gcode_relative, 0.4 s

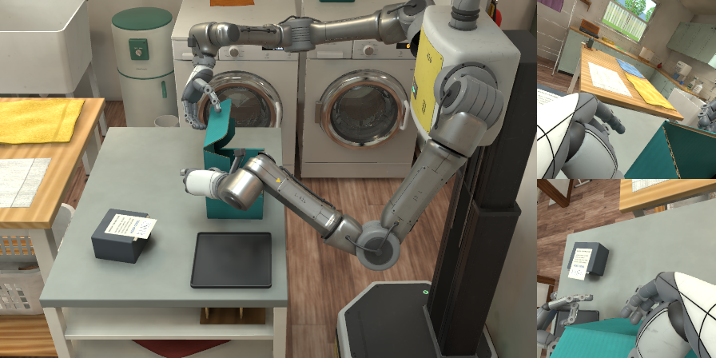R 700 -39 250, -44 77 -46, 71 -1 -70, 58, tips 12 13 134, 24 88 136, 6 88 135, -11 88 131. L 705 100 160, -1 -88 -47, -100 2 0, 60, tips 10 1 134, 16 -104 135, 7 -47 80, -11 -44 71. Base. Camera 565 1401 1084, -2 -81 -59, -100 2 0

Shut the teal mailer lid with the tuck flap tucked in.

T1 G91 G1 X-9.2 Y-0.1 Z-1.8 A-1.6 B-2.9 C1.1 S59.6
T1 M100 (index) -0.1 2.5 -0.1
T1 M100 (middle) -0.1 1.4 -0.3
T1 M100 (ring) 0.0 1.5 -0.2
T2 G91 G1 X-2.5 Y0.1 Z-3.2 A0.0 B0.0 C0.0 S59.9
